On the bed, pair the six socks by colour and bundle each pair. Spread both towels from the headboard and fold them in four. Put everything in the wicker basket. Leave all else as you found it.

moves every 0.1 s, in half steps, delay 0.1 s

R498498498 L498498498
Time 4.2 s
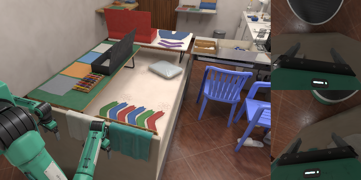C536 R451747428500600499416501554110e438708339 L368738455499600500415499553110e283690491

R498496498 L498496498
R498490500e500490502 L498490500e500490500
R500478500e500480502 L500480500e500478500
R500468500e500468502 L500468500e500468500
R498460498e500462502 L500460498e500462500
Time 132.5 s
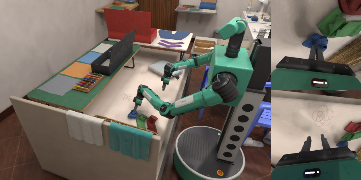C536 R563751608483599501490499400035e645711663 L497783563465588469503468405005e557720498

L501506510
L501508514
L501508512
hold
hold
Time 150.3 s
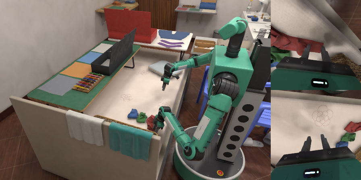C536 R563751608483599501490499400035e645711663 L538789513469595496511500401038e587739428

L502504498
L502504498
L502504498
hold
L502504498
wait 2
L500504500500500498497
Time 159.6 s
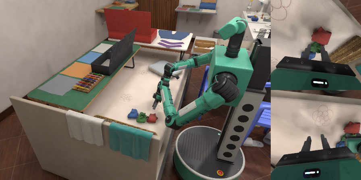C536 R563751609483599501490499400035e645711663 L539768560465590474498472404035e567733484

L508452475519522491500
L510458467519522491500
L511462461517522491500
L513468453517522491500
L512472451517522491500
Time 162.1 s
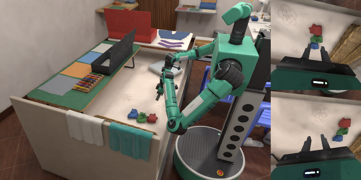C536 R563729608483599501490499400035e644689664 L544731544476597509465500406035e564712453

R502456500e498458500 L500456498e500456500
R500458500e498458500 L500456498e500458500
R502458498e498458498 L502456498e500458500
R502456498e498458498 L502456498e500456500
R502454498e498458498 L502456498e500456500
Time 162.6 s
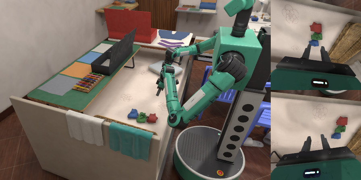C536 R563718608483599501490499400035e644678664 L543720544476597509465500406035e564701453

R500454498e498458498 L500456498e500456500
R500454498e498456498 L502456498e500456500
R502454498e498456500 L502454500e498454502
R502458498e498458500 L502458498e500456500
R502464498e500460498 L500464498e502458498
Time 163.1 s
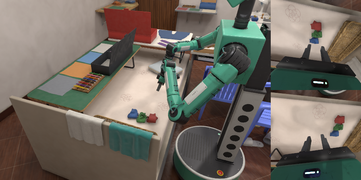C536 R563706608483599501490499400035e644666664 L544709544476597509465500406035e564690453

R502476500e500470498 L500478498e504468498
L502488498e502484500
L502496498
R500496498
hold
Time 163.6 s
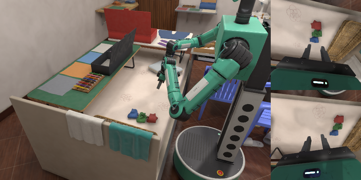C536 R563702608483599501490499400035e645660664 L544704544476597509465500406035e564683453

hold
R501492492498494504500 L504494496504506502500
R503488486497488508500 L506488494508514503500
R504484478493482513500 L507482489513522507500
R504482474489476517500 L507480487517526509500
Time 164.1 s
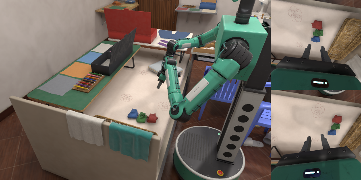C536 R563700607479598498496497400035e646660664 L544702543475596515459503409035e565683450

R504480470487474519500 L509478487519530509500
R504480470487474519500 L509478487519530509500
R504478470487474519500 L509478487519530509500
R504480472487474519500 L509478487519530509500
R504480472487474519500 L509478487519530509500
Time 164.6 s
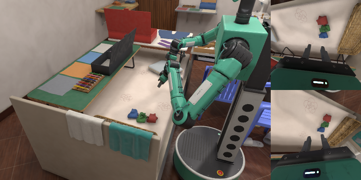C536 R564695599466592481521488403035e653657667 L546697541474589536436512424035e566680435

R504480472489474519500 L509478487519530509500
R504480470489474519500 L509478487519530509500
R504480470487474519500 L507478487519530509500
R504478472487474519500 L507478487519530509500
R504478472487474519500 L509478487519530509500
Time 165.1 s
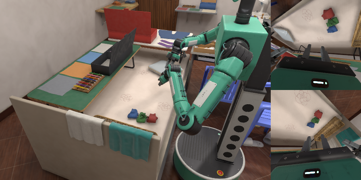C536 R564691592458583463545484412035e659654669 L548692538480580557417517446035e568673419

R504480472487474519500 L511480487519532509500
R504480472487474519500 L509480489519532509500
R504480472487474517500 L507478489519530509500
R504480472487474517500 L509478487519530509500
R504480472487474519500 L509478487519530509500
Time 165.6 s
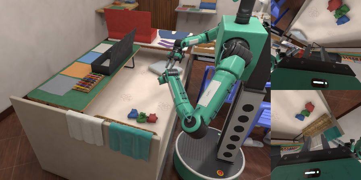C536 R565686585457571444567484428035e663652671 L550687535492568573405517474035e570664406

R504480472487474519500 L509478487519530509500
R504480472487476519500 L509478487519530509500
R504480472487476519500 L509480487519530509500
R504480472489474519500 L509478489519530509500
R504478472489474519500 L509478489519530509500
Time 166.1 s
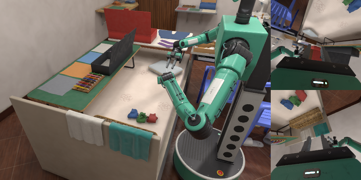C536 R566681578461557427584490447035e664653671 L552681532509555583401511503035e570654397

R504478470487474519500 L507478489519532509500
R504480472487474519500 L509480489519530509500
R502484478491478515500 L509482491517524507500
R505488484493484511500 L508486493512518505500
R503492490496492506500 L506492496506510504500e496500502
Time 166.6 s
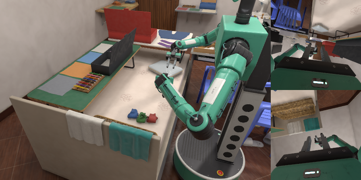C536 R566676571471544415594499467035e661658668 L554677530526543586404502528035e571653395

hold
hold
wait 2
R502500500
R504500502 L502498502
hold
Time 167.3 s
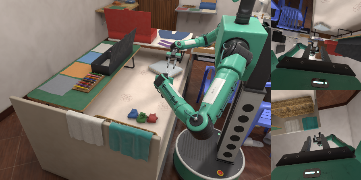C536 R566676570472542414595500469035e660659667 L554676529528542586405500531035e571652395

R502500500
hold
hold
hold
B500504500
B500511500
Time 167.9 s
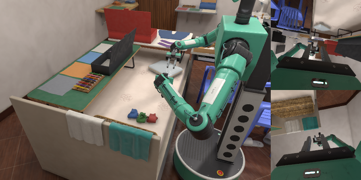C536 R566676570472542414595500469035e660659667 L554676529528542586405500531035e571653395

B500520499
B499529499
B499537499
B499544499
B499550499
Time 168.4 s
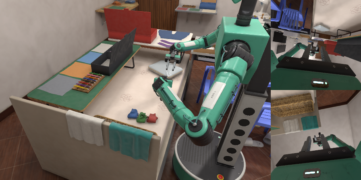C536 R563676560472542414595500469035e657659656 L551676519528542586405500531035e567653384

B498556498
B498561498
B498566498
B498570499
B498573498
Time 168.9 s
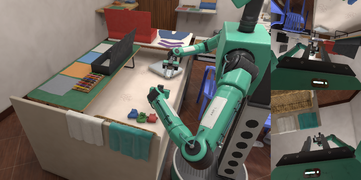C536 R556676535471542414595500468035e650659627 L543676495529542586405500532035e558653356

B498574498
B498574498
B498574498
B498573498
R502498500 B499570498
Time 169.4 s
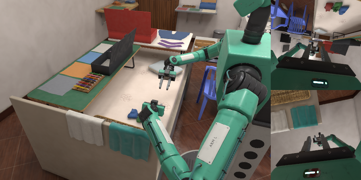C536 R544676496471542414595500468035e639659591 L531676455530542586405500533035e545653321

B499566498
B498562498
B498558499
B499551499
B499544499
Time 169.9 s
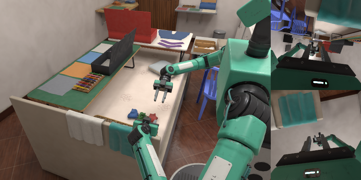C536 R533676464470543415594500467035e630659559 L520676423530542586406500533035e534653289

B499537499
B499530499
B499521499
B500513500
hold
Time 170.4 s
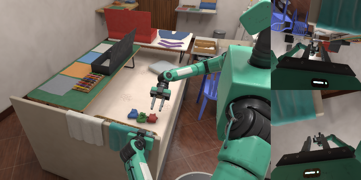C536 R528676448470543415594500467035e625659542 L515676407530542585406500534035e528653272

hold
hold
hold
hold
hold
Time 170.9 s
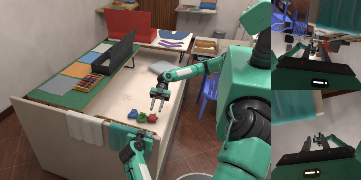C536 R528676447470542415594500467035e624659540 L514676406530542585406500533035e528653271

hold
hold
R502516500 L500516500
R500536500 L498536502
R498560500 L496560504
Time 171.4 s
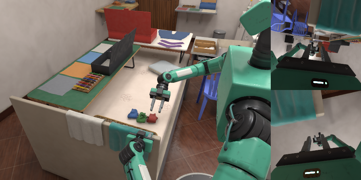C536 R528679446470543415594500467035e624659540 L514678406530542585406500533035e528653271

R494576502500502500500 L496574504
R496584500 L496582504500502500500
R498584500 L496584504
R498584500 L496584506
R496584500500502500500 L496584506e510534525
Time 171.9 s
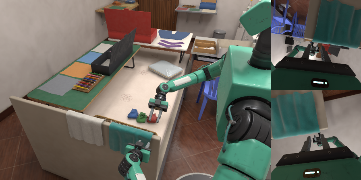C536 R526699447469542415594500466035e626667535 L513699407532542585406500535035e532662275

R496582500 L498584506
R496582500e496528474 L498584506498500502500
R496582496 L500584506
R496582496 L501584508
R498580494 L501584508500500500500
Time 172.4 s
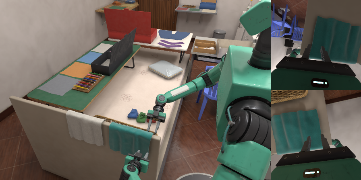C536 R525721446469542415594500466035e626675527 L512721409532542585406500535035e535672282

R495580492 L501584510
R495580490 L501584510e511534539
R493576488 L503582510
R495562490 L503566508
R497546492 L504548506
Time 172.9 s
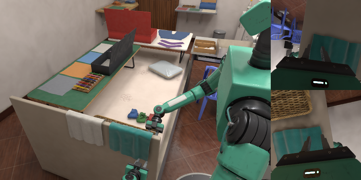C536 R523742444469542415594500466035e624685517 L512743411532542585406500535035e540682292

R500524496 L502524502
hold
L500498500
hold
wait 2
R500498494e494496502 L502502506
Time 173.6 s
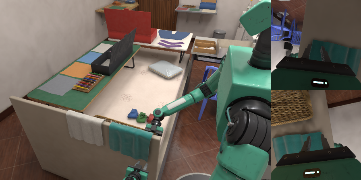C536 R523746443469542415594500465035e623687513 L512747412532542585406500535035e541685296

R497500488 L503506512
R493502482 L503510520
R490502477502502502500 L504514526
R490502473 L506514530
R492502473 L504514528
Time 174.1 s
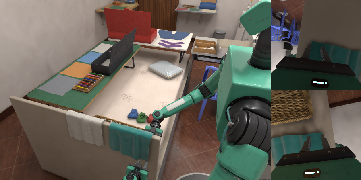C536 R521747439468542415594500465035e621688512 L513750417532542585406500535035e541686300

R492502476 L504512524
R493500484 L503508516
R497500492 L505504508
L502500502
hold
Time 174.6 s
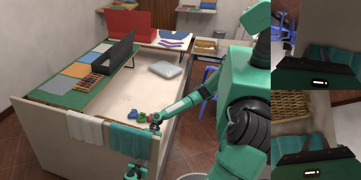C536 R519748435468542415594501465035e619689509 L513753421532542585406500535035e541689305

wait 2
R500498498 L502498500
R500498496 L502498504
R500498494 L504498506
R499498492 L504498506
R497498492 L504498506
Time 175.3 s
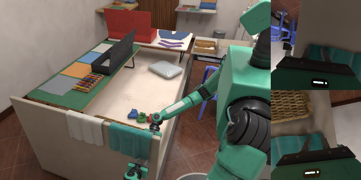C536 R519748435468542415593501465035e619689509 L513753422532542585406500535035e541689305

R497498492 L504498506
L504498506
L504498506
L505498508
hold
hold
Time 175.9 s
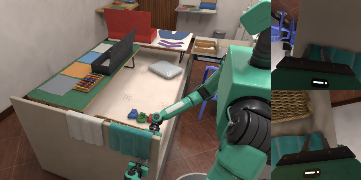C536 R519748434468543415594501465035e618689509 L514753423531542585406500535035e541689306

R500498494
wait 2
R500498494500500500497 L504498506500502500497
hold
R500498494500500500497 L504498506500500500497
hold
R500498494500500500497 L504498504500500500497
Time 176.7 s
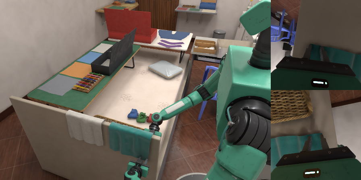C536 R519748434468543416594500465031e618689509 L514753423531543585406500535030e541689306

hold
R499498492498500500497 L504498506502502500497
hold
R502498494500500500497 L504498506500500500497
L504498506500500500500
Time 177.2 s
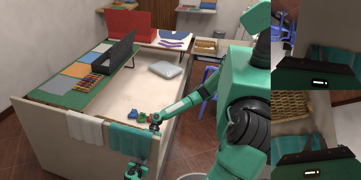C536 R519748434468543415594500465022e618689509 L514753423532542585406500535022e541689306

R500498494500500502497 L504498506500500500497
hold
R499498492498500500497 L504498506500502500497
hold
R502498494500500500497 L504498506502500500497
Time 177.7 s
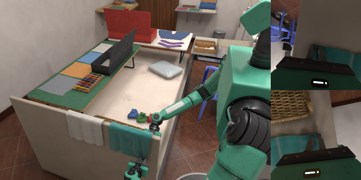C536 R519747434468543415594500465017e618689509 L514753423532543585406500535016e541689306

hold
R502498494500500500497 L504498504500500500497
R499498492
R499498492498500500497 L506498506500502500497
R502498494
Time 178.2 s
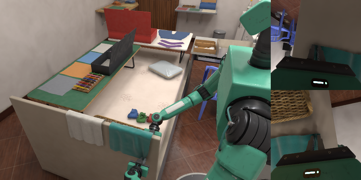C536 R519747434468543416593500464008e618689509 L514753423531543585406500535007e541689306

R502498494500500502497 L504498506502500500497
hold
R500498494
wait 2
R499498492500498500507 L506498506500502500507
R500498494
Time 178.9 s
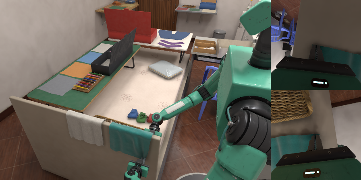C536 R519747434467543416593501464005e619689509 L514753423531543585406500535004e541689306

R500498494498500500500
hold
hold
L504498504
L504498506
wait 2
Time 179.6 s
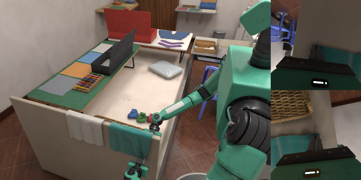C536 R519747434468543415594500465005e618690509 L514753423532543585406500535005e541689306

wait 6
R500498494500500500504 L504498504502500500504
hold
hold
hold
hold
R505496508504500500500 L499494490496500502500
R510492523510500497500 L492490471490500505500
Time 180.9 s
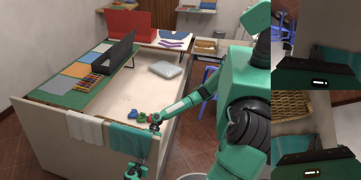C536 R519747434468543416593500464005e618689509 L514753423532542585406500535005e541689306

R515488543516500495500 L482482449484500507500
R520482557520498493500 L475476434480500507500
R521476563521498490500 L473470430476500508500
R519472563523500490500 L473466432475502510500
R521466563525500490500 L469460434473502510500e458438447
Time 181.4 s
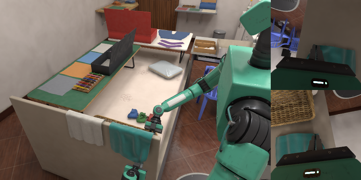C536 R523743447471558424594500465004e620682520 L508747409528558576406500535004e536681294

R519460563527500488500 L467454434473500510500e458434453
R514454561529498488500 L467448438473500510500
R512448557529498488500 L468446446471500512500
R510446549529500490500 L471442454471500512500
R505444542529500488500 L473438462471500510500
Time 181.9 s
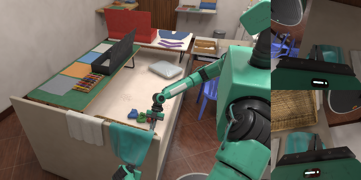C536 R526732463478578441594500465004e620668533 L500735393521578559406499535004e527664282

R503440536529498488500 L476432468471500510500
R500434534529498488500 L476426472469500512500
R500430530531500488500 L478422476469502512500
R498426526531500488500 L481420481471502510500
R493426519529498490500 L481418489471500510500
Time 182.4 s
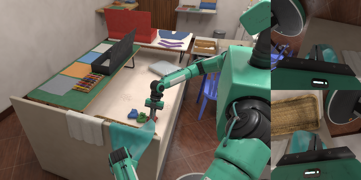C536 R526716472486592465594500465004e614659540 L493716385513593536406499535004e519653279

R487426513525498490500 L484420497473500510500
R481424511521500490500 L484422503476500508500
R477426510518500493500 L484424505482500507500
R478438508514500495500 L486436505486500505500
R484454505510500495500 L490454505490500503500
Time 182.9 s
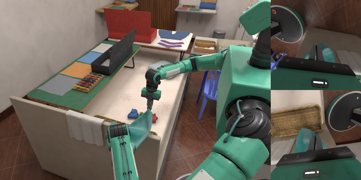C536 R521697476493598484594500465004e600653540 L488696385505599516406500535004e509646286

R492474503 L496476504
R498490502502500500500 L500490500
hold
L502498500
hold
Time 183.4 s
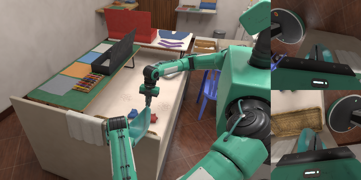C536 R520692476495599487594500465004e595651540 L487692386505599513406500535004e506644289

R502496500 L500496500
R502490500e496488502 L502490500e496488500
R502480498e496478502 L502480498e498478500
R502470498e496468500 L502470498e498470502
R502462498e498464498 L502462500e500464502
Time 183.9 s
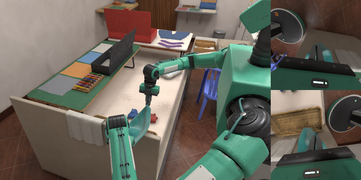C536 R520690476495599487594500465004e595648540 L487690386505599513406500535004e506642289

R502452500e498458498 L502454500e498456502
R502446500e496454500 L502444500e498454502
R502446500e496454500 L502446500e498454502
R502450500e496454500 L502450500e498456502
R502454500e498456498 L502454500e498456502
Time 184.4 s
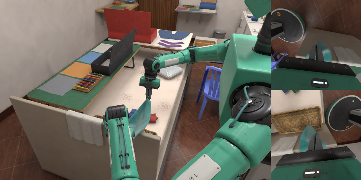C536 R520677476495599487594500465004e595637540 L487677386505599513406500535004e506631289

R502454500e498456498 L502454500e498456502
R502454500e498456498 L502454498e498456502
R502456500e498458498 L502456498e500458502
R502456500e498458498 L502456500e500458502
R502454500e498456498 L502454500e498456504
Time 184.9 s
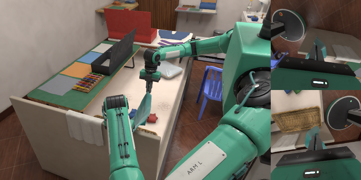C536 R520666476495599487594500465004e595626540 L487665386505599513406500535004e506619289

R502452500e496454500 L502452500e498456502
R502454500e496456498 L502454500e498458502
R502458498e498460498 L502458500e500460502
R502456498e498458498 L502456498e500458502
R502454500e498456498 L502454498e498456502
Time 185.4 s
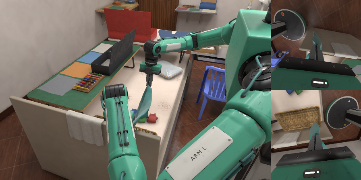C536 R520654476495599487594500465004e595614540 L487654386505599513406500535004e506608289

R504454500e498456500 L502454500e498456502
R504456500e498458498 L502456500e498458504
R502454500e496458498 L502454500e498458502
R502456500e496458498 L502456500e498460502
R502458500e496460498 L504458500e498460502
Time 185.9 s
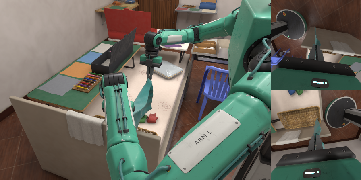C536 R520643476495599487594500465004e595603540 L487643386505599513406500535004e506596289

R502458500e498460498 L504458500e500460502
R502456500e498458498 L502454498e500458502
R502458498e498458498 L502456498e500458502
R502464498e498460498 L502466500e500460502
R502474500e500470498 L502476500e500470504
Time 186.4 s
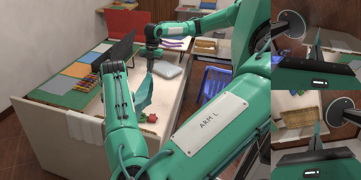C536 R520633476495599487594500465004e595592540 L487633386505599513406500535004e506586289

R502486500e500484498 L502486500e500484504
R504494500
hold
hold
hold
